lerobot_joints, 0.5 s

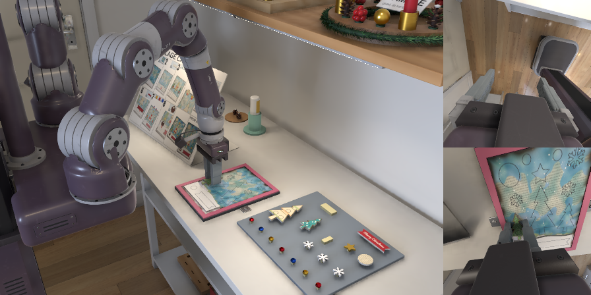R joints -29 40 24 94 0 21 28, 404 0 804, 0 0 -100, 0 -100 0, 25. L joints 79 8 30 124 0 18 -80, 110 448 901, 0 -1 -100, 0 -100 1, 94. Torso joints 689. Base. Camera -91 -960 1495, 42 77 -48, 87 -49 -3
{"right_j1.pos": -28.5, "right_j2.pos": 40.5, "right_j3.pos": 24.4, "right_j4.pos": 94.2, "right_j5.pos": 0.5, "right_j6.pos": 20.6, "right_j7.pos": 27.9, "right_grip.pos": 27, "left_j1.pos": 79.3, "left_j2.pos": 8.2, "left_j3.pos": 29.9, "left_j4.pos": 123.9, "left_j5.pos": 0.4, "left_j6.pos": 18.4, "left_j7.pos": -79.7, "left_grip.pos": 100, "t1.pos": 688.5, "forward.pos": 0.0, "left.pos": 0.0, "turn_left.pos": 0.0}

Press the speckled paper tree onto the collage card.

{"right_j1.pos": -28.7, "right_j2.pos": 40.0, "right_j3.pos": 24.3, "right_j4.pos": 94.6, "right_j5.pos": 0.4, "right_j6.pos": 21.0, "right_j7.pos": 28.1, "right_grip.pos": 43, "left_j1.pos": 79.4, "left_j2.pos": 8.2, "left_j3.pos": 29.9, "left_j4.pos": 123.9, "left_j5.pos": 0.4, "left_j6.pos": 18.4, "left_j7.pos": -79.7, "left_grip.pos": 100, "t1.pos": 688.5, "forward.pos": 0.0, "left.pos": 0.0, "turn_left.pos": 0.0}
